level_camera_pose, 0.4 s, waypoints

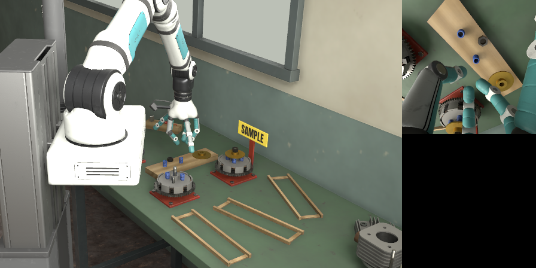R -38 788 1789, 0 100 0, 82 0 58, 22, tips 0 -19 146, 113 -36 129, 11 15 147, -11 15 146, -113 -37 129. Base. Camera 904, 1 39 92, 100 -4 0
R491697697500600500582500558022t500500500i500500500m500500500r500500500l500500500 B500500500

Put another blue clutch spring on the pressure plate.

R490703701500600500585500553021i499500501l501501501
